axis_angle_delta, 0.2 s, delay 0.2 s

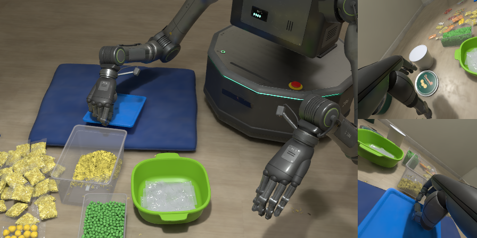R 644 -305 86, 16 10 -98, 85 50 19, 1, tips 21 41 128, 22 67 130, 8 53 75, -12 51 67, -26 50 60. L 659 380 256, 0 0 -100, -100 0 0, 114, tips 18 13 147, 25 -124 148, 5 -125 149, -15 -125 145, -33 -123 122. Camera 1468 729 1151, -60 -51 -62, -67 74 4

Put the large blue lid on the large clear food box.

right position: 3.0 2.4 5.6; rotation: 0.57 -0.82 0.03 13.6; gripper: 0.0; thumb: 0.0 0.4 -0.2; index: 0.1 -0.4 -0.2; middle: 0.0 0.0 0.2; ring: -0.1 0.0 0.2; little: 0.1 -0.1 0.2
left position: 0.0 0.0 0.0; thumb: 0.0 0.0 0.0; index: 0.0 0.0 0.0; middle: 0.0 0.0 0.0; ring: 0.0 0.0 0.0
